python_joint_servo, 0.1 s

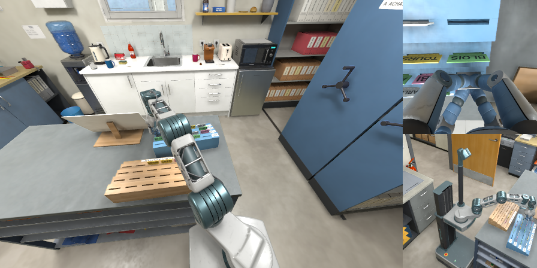R joints -44 17 50 49 -2 73 -24, 667 369 112, 12 7 -99, 60 79 13, 3, tips 0 -10 157, 10 0 158, 0 11 157, -12 0 156. Torso joints 589. Base. Camera 21 156 704, 71 -6 -70, -9 -100 0
arm.servo_j([-0.763, 0.289, 0.871, 0.863, -0.027, 1.267, -0.413])
arm.gripper.move(0.003)
arm.move_thumb(0.000, -0.010, 0.157)
arm.move_index(0.010, 0.000, 0.158)
arm.move_middle(0.000, 0.011, 0.157)
arm.move_ring(-0.012, 0.000, 0.156)
torso.move(0.589)
base.move(0.000, 0.000, 0.000)

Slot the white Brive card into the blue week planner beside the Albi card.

arm.servo_j([-0.769, 0.297, 0.882, 0.893, -0.024, 1.222, -0.417])
arm.gripper.move(0.000)
arm.move_thumb(0.000, -0.001, 0.152)
arm.move_index(-0.007, -0.001, 0.149)
arm.move_middle(0.002, -0.003, 0.149)
arm.move_ring(0.000, -0.001, 0.150)
